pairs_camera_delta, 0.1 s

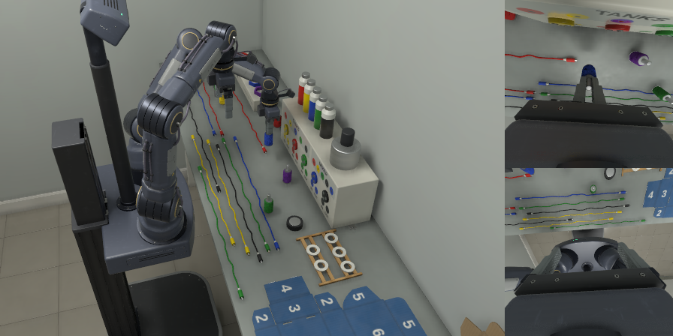R -87 -196 1514, 0 76 65, 29 62 -73, 110. L 65 -151 1949, 0 77 64, 28 62 -74, 10. Base. Camera 1301, 0 -76 -65

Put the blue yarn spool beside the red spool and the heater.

R: position x=+0 y=+0 z=+0 | L: position x=+2 y=-49 z=+25 rotation rx=+0.2 ry=+0.0 rz=-0.1 grip=-10 | base forward=+0 left=+0 turn_left=+0.0
